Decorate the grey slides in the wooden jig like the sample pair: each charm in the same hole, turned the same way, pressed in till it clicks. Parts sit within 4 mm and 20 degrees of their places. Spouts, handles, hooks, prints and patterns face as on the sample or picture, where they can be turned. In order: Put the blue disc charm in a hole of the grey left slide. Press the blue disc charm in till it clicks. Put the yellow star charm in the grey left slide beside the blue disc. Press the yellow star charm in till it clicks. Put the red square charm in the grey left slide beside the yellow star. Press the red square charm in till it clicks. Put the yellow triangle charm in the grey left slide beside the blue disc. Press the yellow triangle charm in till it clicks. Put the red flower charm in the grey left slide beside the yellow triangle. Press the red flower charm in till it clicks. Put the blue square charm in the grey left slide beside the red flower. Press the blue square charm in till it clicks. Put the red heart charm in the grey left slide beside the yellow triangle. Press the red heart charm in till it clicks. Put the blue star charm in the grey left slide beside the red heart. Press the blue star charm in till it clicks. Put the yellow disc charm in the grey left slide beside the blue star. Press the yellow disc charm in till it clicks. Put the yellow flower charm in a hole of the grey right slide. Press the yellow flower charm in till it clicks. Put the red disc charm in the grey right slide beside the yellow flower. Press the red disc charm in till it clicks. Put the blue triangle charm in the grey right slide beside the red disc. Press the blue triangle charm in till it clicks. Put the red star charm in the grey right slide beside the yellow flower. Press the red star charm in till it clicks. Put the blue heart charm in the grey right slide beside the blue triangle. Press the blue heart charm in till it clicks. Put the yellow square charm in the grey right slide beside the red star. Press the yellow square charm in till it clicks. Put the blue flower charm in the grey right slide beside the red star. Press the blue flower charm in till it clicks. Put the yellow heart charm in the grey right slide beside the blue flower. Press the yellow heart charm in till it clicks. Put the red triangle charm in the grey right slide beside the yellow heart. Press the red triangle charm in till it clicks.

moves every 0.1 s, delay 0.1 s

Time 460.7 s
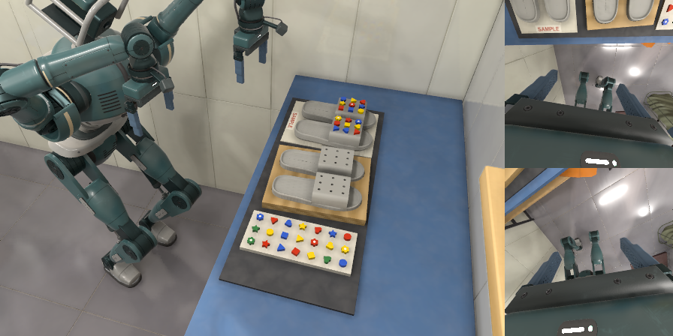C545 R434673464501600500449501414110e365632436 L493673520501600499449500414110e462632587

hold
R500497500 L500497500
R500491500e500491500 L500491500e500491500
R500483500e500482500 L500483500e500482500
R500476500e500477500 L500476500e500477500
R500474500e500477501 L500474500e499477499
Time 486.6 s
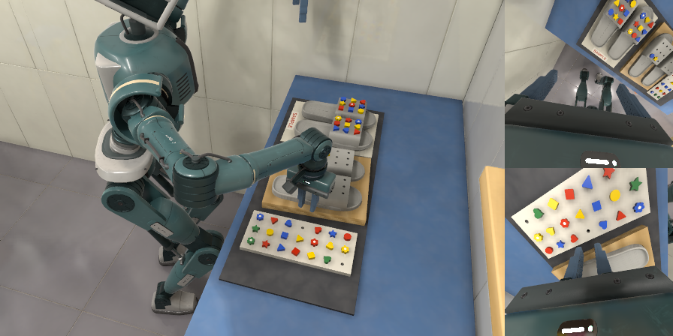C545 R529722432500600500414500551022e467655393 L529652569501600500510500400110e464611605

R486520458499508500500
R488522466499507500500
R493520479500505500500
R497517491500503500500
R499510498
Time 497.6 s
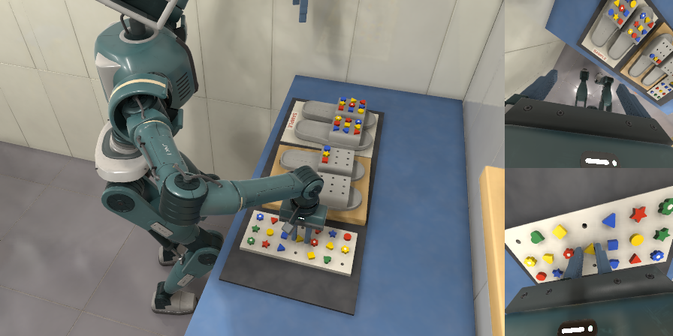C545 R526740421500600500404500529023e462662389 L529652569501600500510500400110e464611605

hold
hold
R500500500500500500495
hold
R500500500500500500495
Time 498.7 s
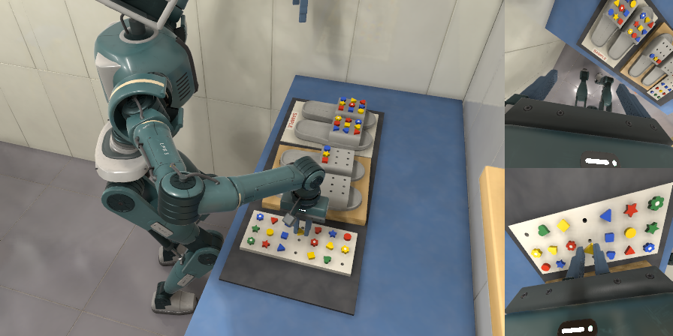C545 R527729424500600500404500529017e462660389 L529652569501600500510500400110e464611605

R516470534
R519477540e532484520
R521483543500499500500e533482524
R521488545
R522491546
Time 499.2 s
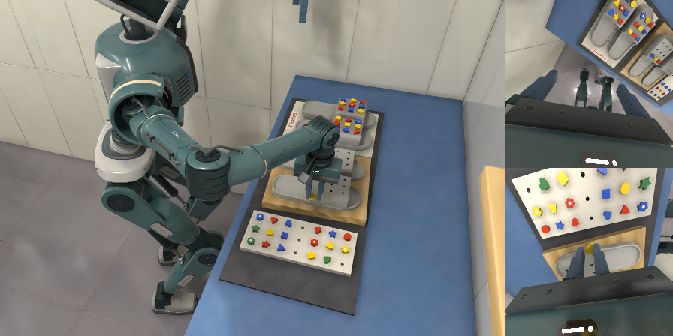C545 R537717445499600499404500527017e478652401 L529652569501600500510500400110e464611605

R522494547501499500500
R522496547
R522498547500499499500
R523499547
R522501546500499499500
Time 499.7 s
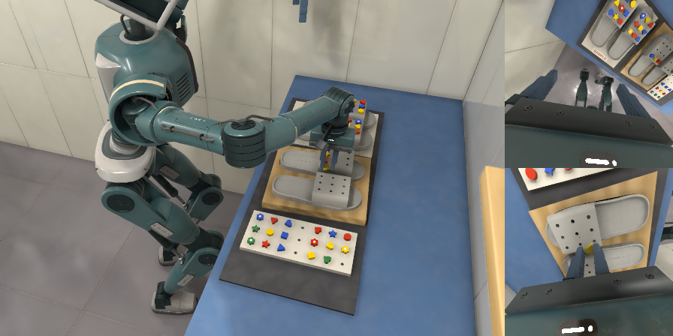C545 R549715470500600499403500526017e494650420 L529652569501600500510500400110e464611605

R522503546e523500543
R521504544500499500500
R518505538
R512507527501499499500
R508507516501499499500
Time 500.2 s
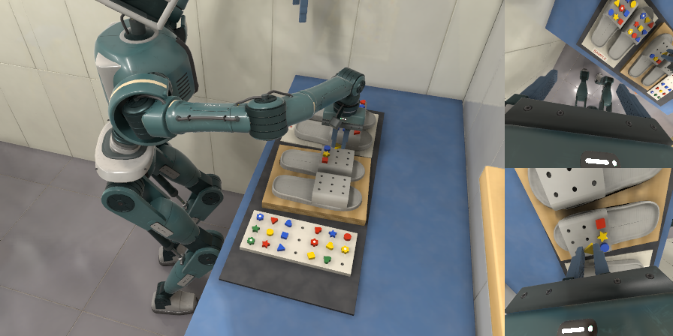C545 R558717491499600500403499524017e504652440 L529652570501600500510500400110e464611605

R504504506
hold
hold
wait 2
R500506500
R500513500
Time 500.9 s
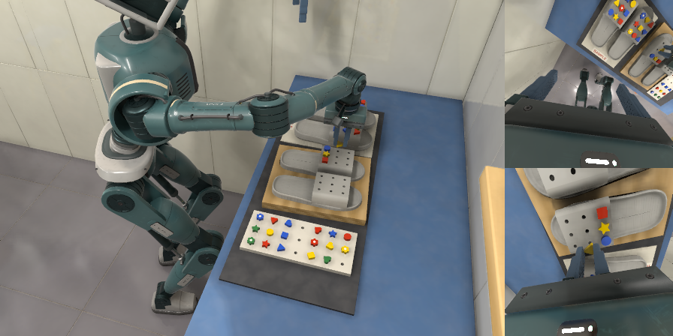C545 R559718492500600500403500524017e505653442 L529652569501600500510500400110e464611605

R500514500
R500510500
R500507500
R500505500
R500503500
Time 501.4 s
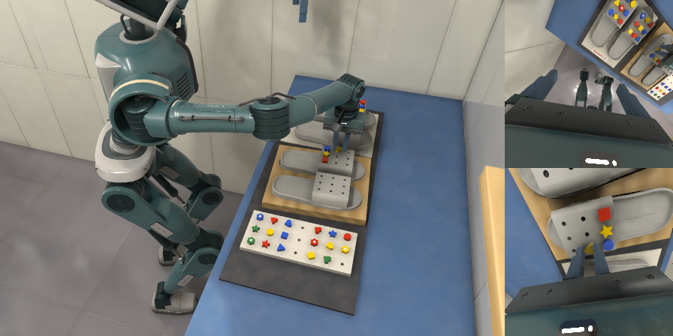C545 R559724492500600500403500524017e505655442 L529652569501600500510500400110e464611605

hold
hold
R500501500500500500510
R500501500500500500504
hold
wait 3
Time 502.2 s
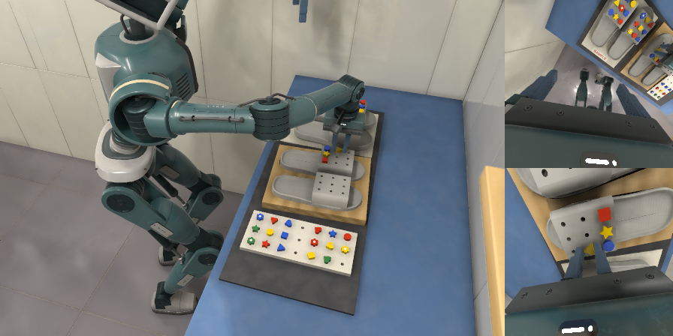C545 R559725492500600500403500524021e505656442 L529652569501600500510500400110e464611605

R500498500
R500495500
R500493500
R499494500
hold
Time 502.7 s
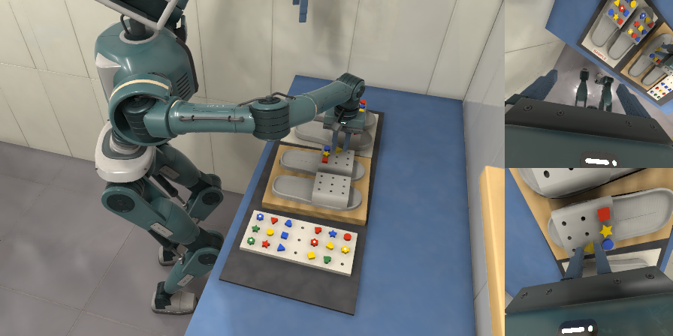C545 R559722492500600500403500524021e505655442 L529652569501600500510500400110e464611605

R499499500
hold
R500500500500500500479
hold
hold
hold
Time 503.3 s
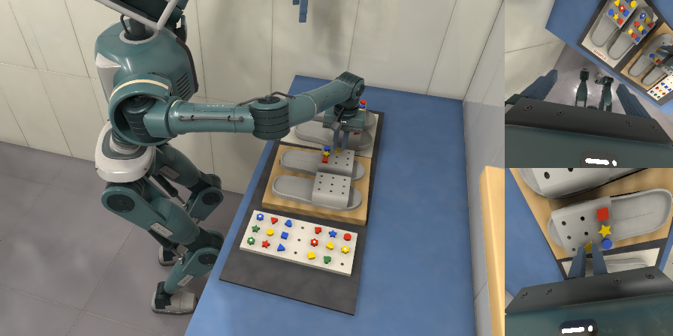C545 R559722492500600500403500524004e505654442 L529652569501600500510500400110e464611605

hold
hold
R500502500
R499505500
R499508500
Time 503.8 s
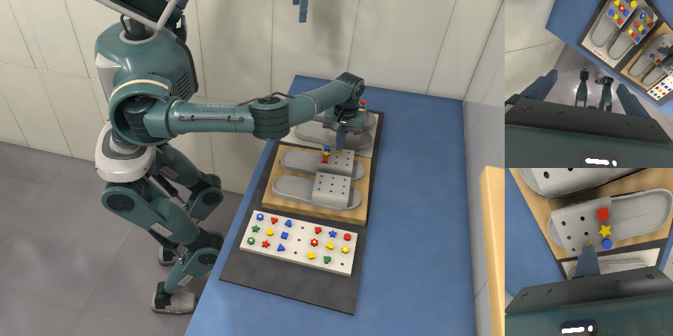C545 R559723493500600500403500524000e505655442 L529652569501600500510500400110e464611605

R500510500
R500513500
R500517500
R500520500
R499523500
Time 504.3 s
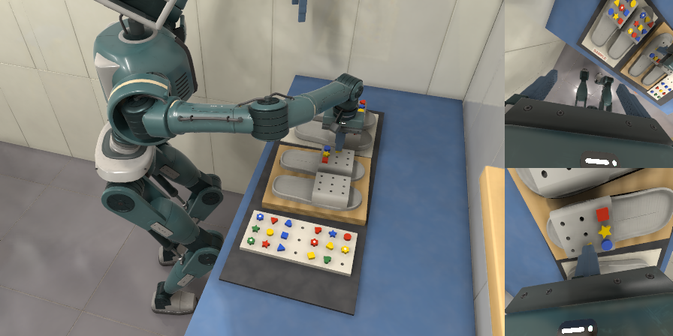C545 R559723493501600500403501524000e505655442 L528652569501600500510500400110e464611605

R499524499
R499524499
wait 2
R500514500
R499504498
R496492489
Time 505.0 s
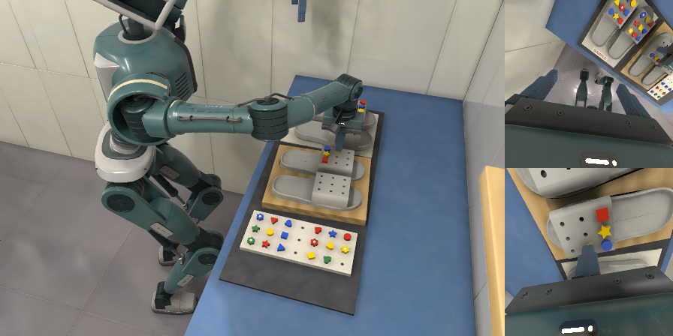C545 R558724493501600500403500524000e505655442 L528652569501600500510500400110e464611605

R492481476500500501524
R489479464500499500500e486485467
R486488455e482488461
R484497451500498500500
R484500450500497500500
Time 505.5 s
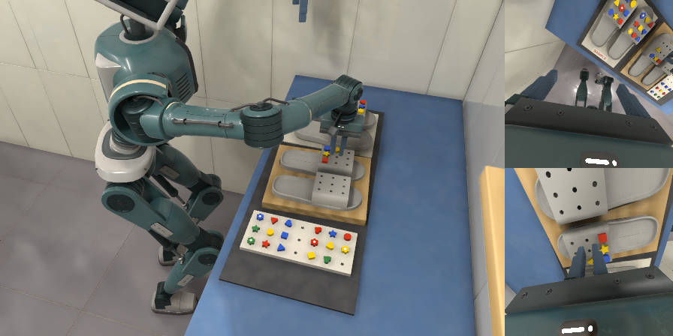C545 R553717476500600500403500523023e497650424 L529652569501600500510500400110e464611605

R484501451500497500500
R484503451500497501500
R484505451500497501500
R484507451
R484509451500498500500
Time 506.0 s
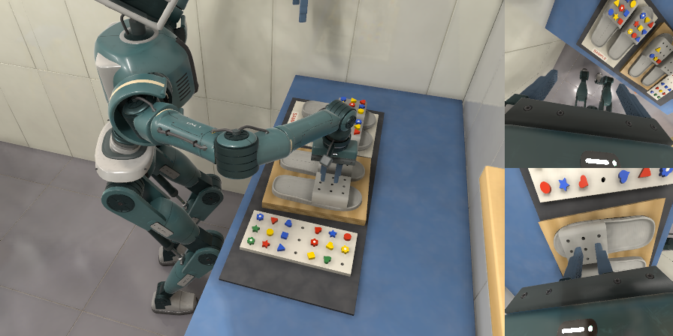C545 R545718450500600500402500517024e483653405 L529652569501600500510500400110e464611605

R484511452500497500500e472507475
R485514452500497500500e472506478
R486518455500497500500e474510481
R487523461500497500500
R490526470
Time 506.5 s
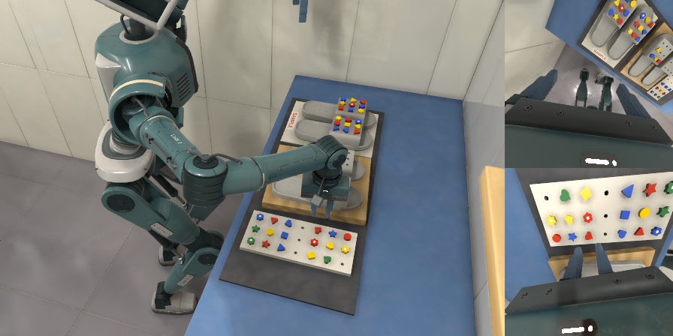C545 R537726425500600501401500512024e469658393 L529652569501600500510500400110e464611605

R494523482499499500500
R498518492499499500500
R500510498
hold
hold
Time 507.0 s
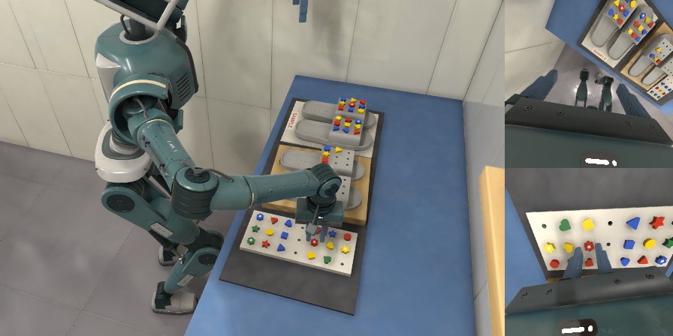C545 R535735418500600500401500510024e467661392 L529652569501600500510500400110e464611605

hold
R500505501
R499510501
R499511500
R500508500
R501505500
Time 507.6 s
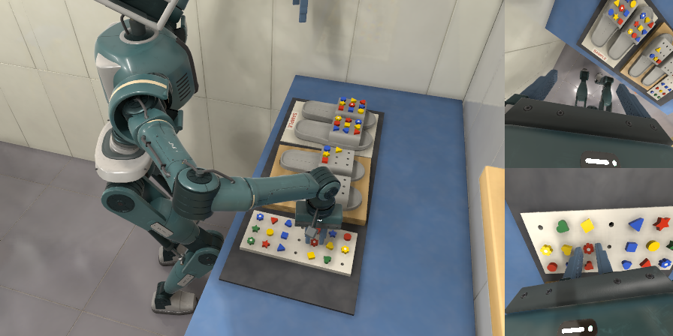C545 R535738418500600500401500510024e468662393 L529652569501600500510500400110e464611605

R500503500
hold
hold
R500500500500501500495
hold
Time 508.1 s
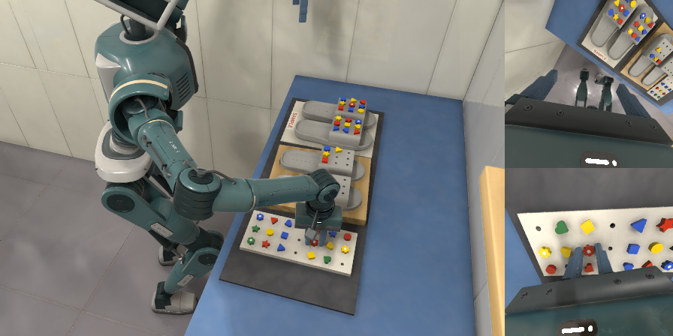C545 R535740418500600500401500511024e468662393 L529652569501600500510500400110e464611605

R500500500500500500495
R500500500500500500495
hold
R500500500500500500495
R500499500
R500492500
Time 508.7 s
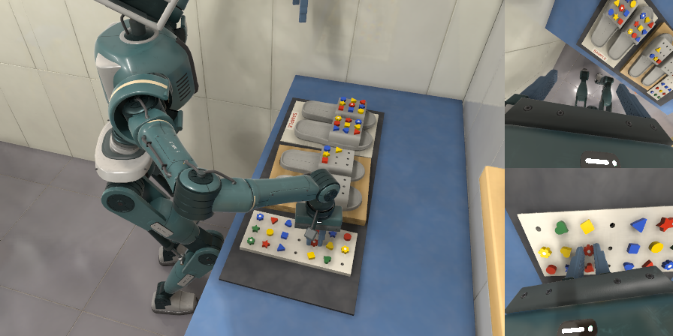C545 R535739418500600500401500511018e468662393 L529652569501600500510500400110e464611605

R501483501
R503473507500498500500
R505466515500495500500
R509465528500493500500e513485509
R513469539500493501500e521483515
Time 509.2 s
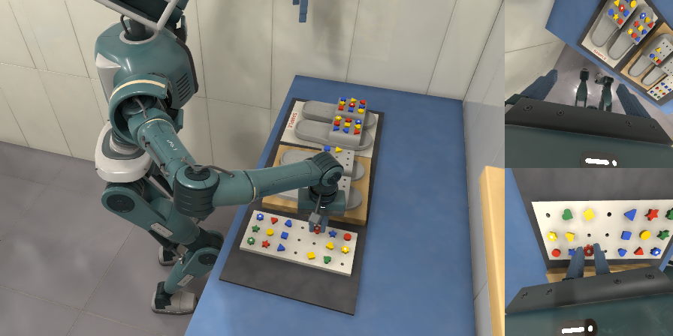C545 R537726425500600500400500505018e470658394 L529652569501600500510500400110e464611605

R516475547500492501500e529483522
R517482549500492500500
R517486550500492500500
R517489552500492500500
R517493552500492500500
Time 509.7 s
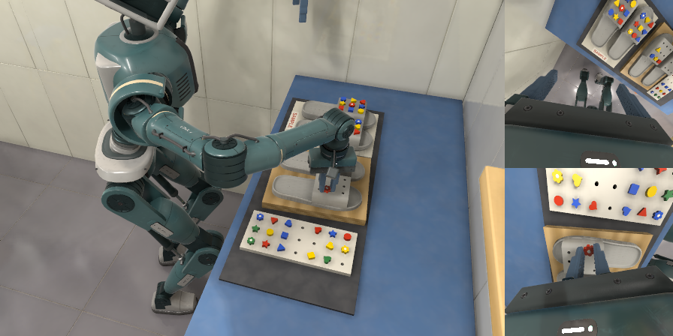C545 R545716451499600500400499491018e485651408 L529652569501600500510500400110e464611605

R518495552500492499500
R518497552501492500500
R517500551501493500500
R516504548500493500500e522500541
R513506540500494499500
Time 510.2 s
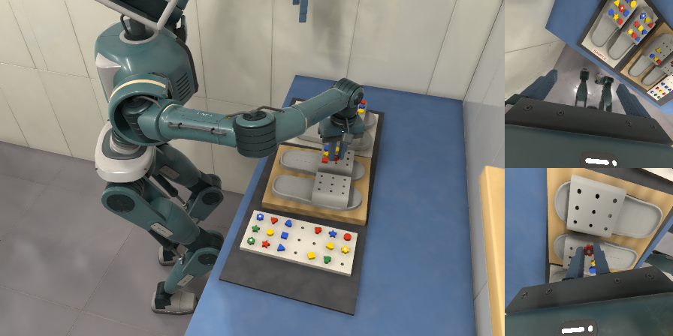C545 R554715478499600500403499477018e499651428 L529652569501600500510500400110e464611605

R509509527500495499500
R505510514
R503507506
R501502501500499500500
R500500500
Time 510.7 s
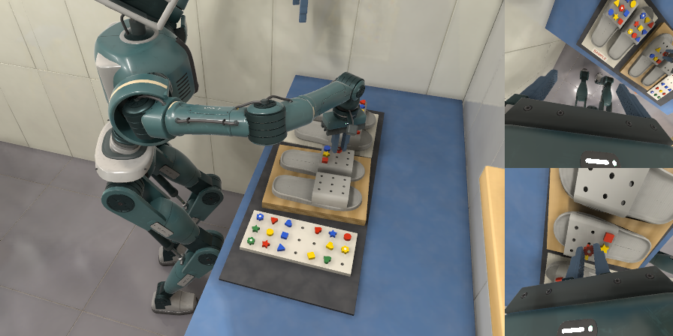C545 R557718486500600500404500473018e502652436 L529652569501600500510500400110e464611605

hold
R500501500
R500507500
R499513500
R500513500
R500510500
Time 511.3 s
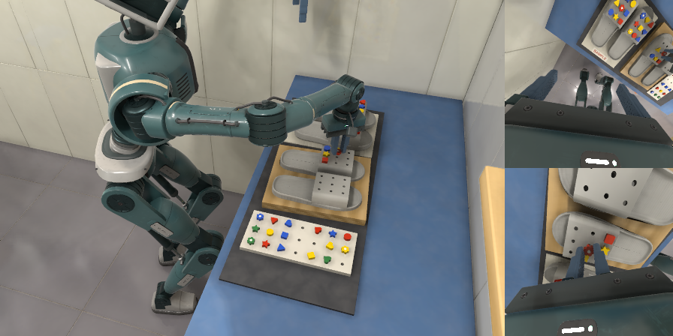C545 R557722486500600499404499472018e503654436 L529652569501600500510500400110e464611605

R500507500
R499505500
R500502500
hold
hold
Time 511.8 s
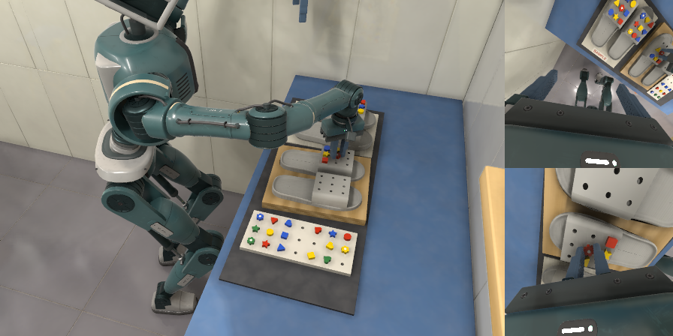C545 R557724486500600500404500472018e503655436 L529652569501600500510500400110e464611605

R500502500500500500510
R500502500500500500504
hold
hold
R500497500
R500493500
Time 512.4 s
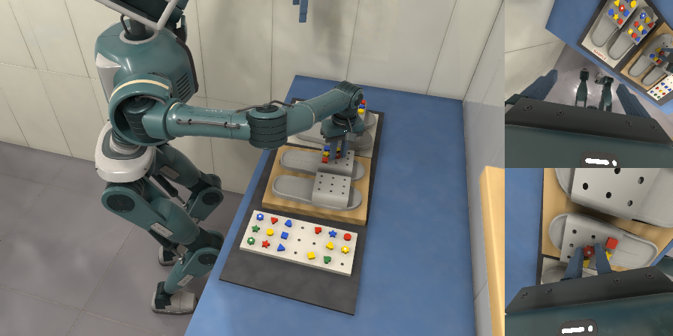C545 R557725486500600500404500472022e503655436 L529652569501600500510500400110e464611605

R500492500
R500495501
R500498501
hold
hold
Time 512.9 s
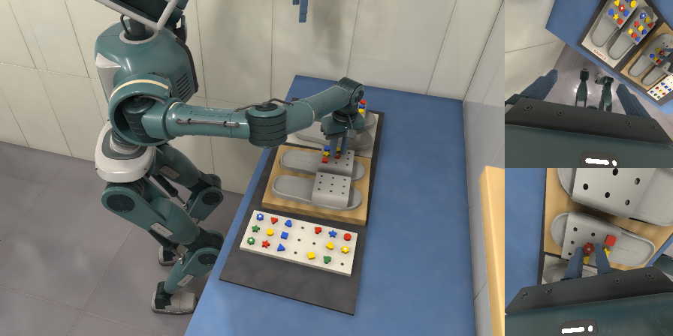C545 R557722486500600500404500472022e503654436 L529652569501600500510500400110e464611605

R500500500500500500478
hold
hold
hold
hold
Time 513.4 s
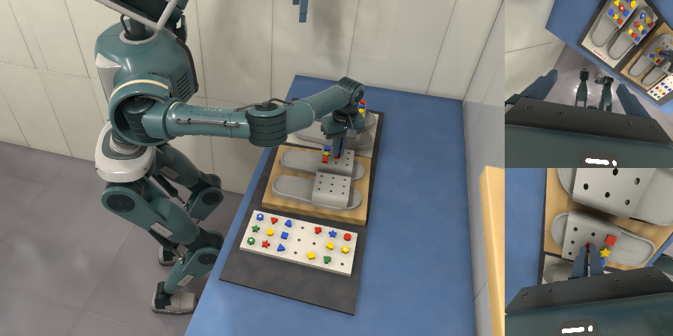C545 R557722486500600500404500472000e503654436 L529652569501600500510500400110e464611605

hold
R500501500
R499504500
R499507500
R500509500
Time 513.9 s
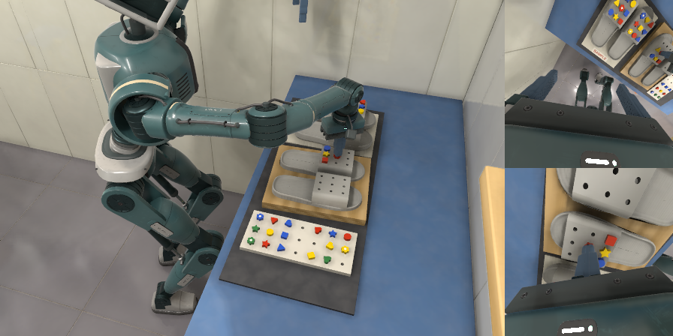C545 R557723486500600500404500472000e503655436 L529652569501600500510500400110e464611605

R500511500
R500515500
R500519500
R500522500500500501500
R500524500
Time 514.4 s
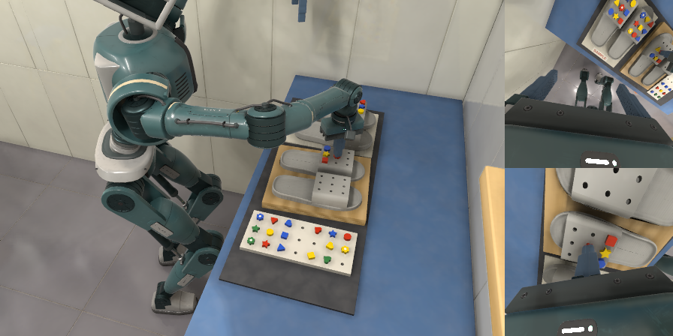C545 R557723486501600500404501472000e503655436 L528652569501600500510500400110e464611605

R500524500
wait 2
R500514500
R499504498
R493493490
R485484478500501500522
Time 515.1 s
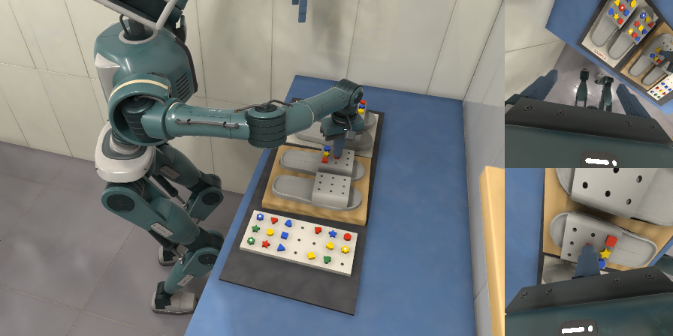C545 R557723486500600500404500472000e502655434 L529653570501600500510500400110e464611605

R477482465500505500500e480485462
R471490456500509500500e473488454
R468498452500513500500
R467501451500515500500
R467503452500516501500
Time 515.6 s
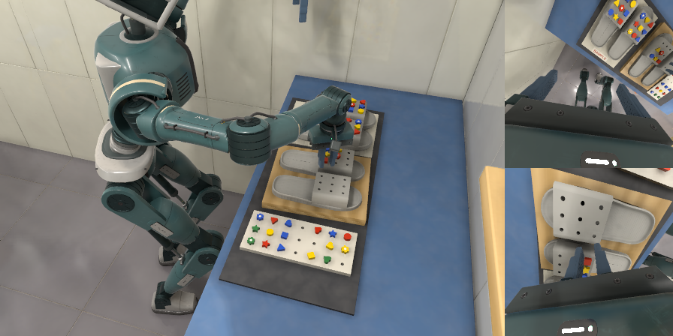C545 R543718465500600500401500486022e488651411 L529652569501600500510500400110e464611605

R467505452500516501500
R467507452500516501500
R468509453500516500500
R469514454500516500500
R470518456500516501500
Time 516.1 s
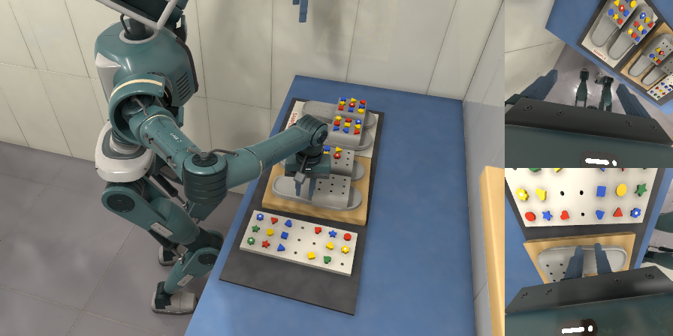C545 R526722440500600500401500516022e465657391 L529652569501600500510500400110e464611605

R475523463499515501500
R482526472499513500500
R490524484500509500500
R495518493500506500500
R499510499
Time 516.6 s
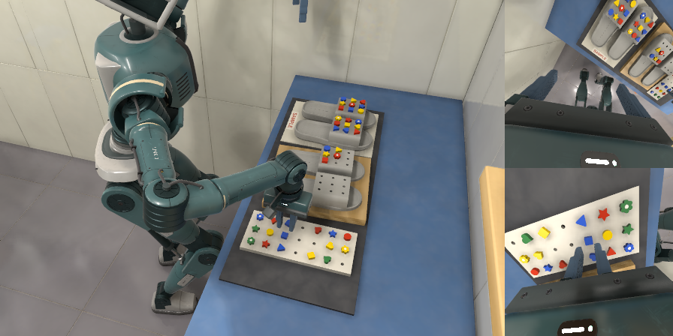C545 R516734425500600500407500538022e453664386 L529652569501600500510500400110e464611605

R500503500500501500500
R500500500
hold
R500501500
R500505500
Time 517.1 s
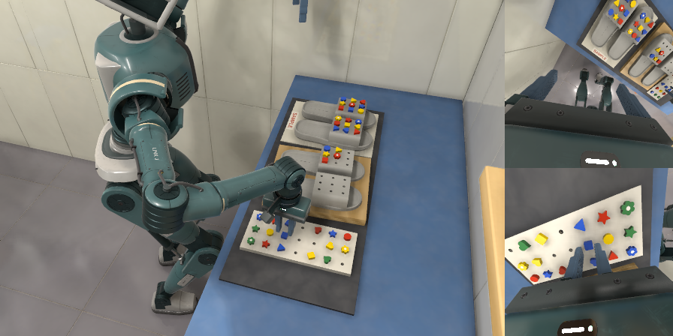C545 R516735424500600500408500539022e453664386 L529652569501600500510500400110e464611605

R500509500
R500510500
R500508500
R500505500
R500503500
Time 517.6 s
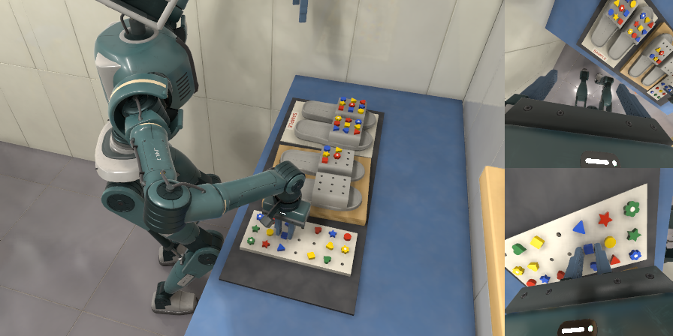C545 R516739424500600500408500539022e454664386 L529652569501600500510500400110e464611605

hold
hold
R500500501500500500495
hold
hold
hold
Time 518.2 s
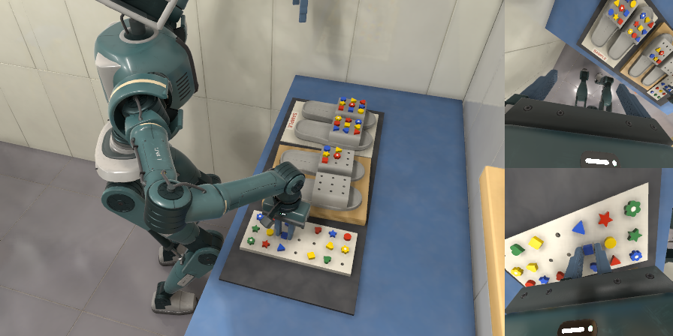C545 R516740425500600500408500539022e454664386 L529652569501600500510500400110e464611605

hold
R500500500500500500495
hold
hold
R500499500
R500492500500500500495
